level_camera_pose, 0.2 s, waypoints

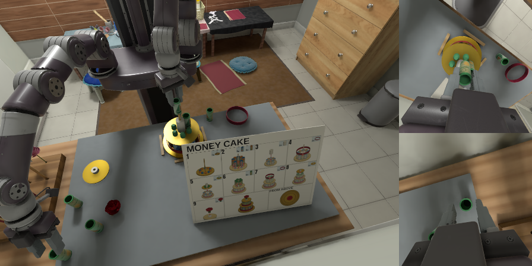R -444 622 58, 6 90 -44, -99 0 -13, 44. L -104 494 516, -1 100 0, 82 1 58, 26. Base. Camera 725, -2 81 59, 100 3 0
R389656265506590456401500487044 L474623379499600500582501558026 B500500500

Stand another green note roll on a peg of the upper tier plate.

R389658265506590456401500486044 L475628379500600499581501558024
